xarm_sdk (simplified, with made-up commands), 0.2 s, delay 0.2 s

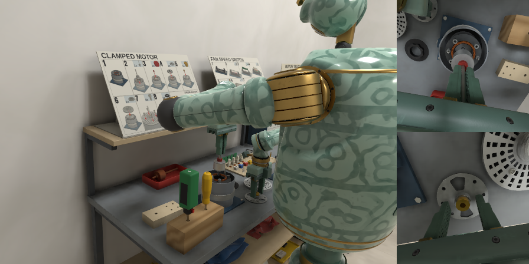R 314 -139 27, -1 0 -100, -1 -100 0, 42. L 403 0 207, -1 0 -100, 1 100 0, 8. Base. Camera -194 779 548, 65 -71 -27, -73 -68 5
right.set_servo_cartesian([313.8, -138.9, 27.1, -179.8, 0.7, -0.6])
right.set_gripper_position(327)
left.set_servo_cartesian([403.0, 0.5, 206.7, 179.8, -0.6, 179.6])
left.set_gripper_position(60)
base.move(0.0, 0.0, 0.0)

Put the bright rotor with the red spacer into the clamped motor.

right.set_servo_cartesian([313.3, -138.5, 19.7, -179.8, 0.7, -0.6])
left.set_servo_cartesian([401.9, 0.5, 174.0, 179.8, -0.5, 179.6])
left.set_gripper_position(0)
